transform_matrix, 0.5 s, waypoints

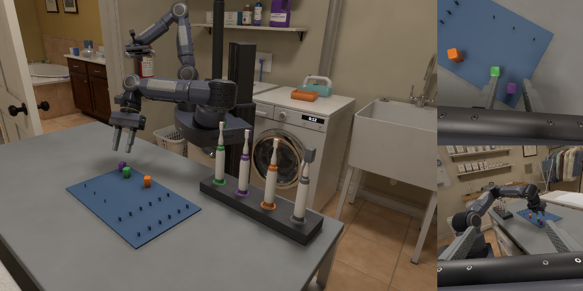R 317 -117 334, -5 100 -7, 100 5 -8, 110. L 474 423 95, 32 43 -84, 80 -61 -1, 38. Base. Camera 508 1372 502, -35 -85 -40, -93 36 3
right matrix: 0.080 0.995 -0.052 0.317 0.075 0.046 0.996 -0.117 0.994 -0.084 -0.071 0.334; gripper: 0.110
left matrix: 0.513 0.796 0.321 0.474 0.670 -0.605 0.430 0.423 0.536 -0.005 -0.844 0.095; gripper: 0.038
base: 0.000 0.000 0.000

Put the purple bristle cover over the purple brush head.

right matrix: 0.079 0.996 -0.052 0.316 0.074 0.047 0.996 -0.117 0.994 -0.082 -0.070 0.334
left matrix: 0.513 0.795 0.324 0.478 0.671 -0.607 0.426 0.418 0.535 -0.001 -0.845 0.033
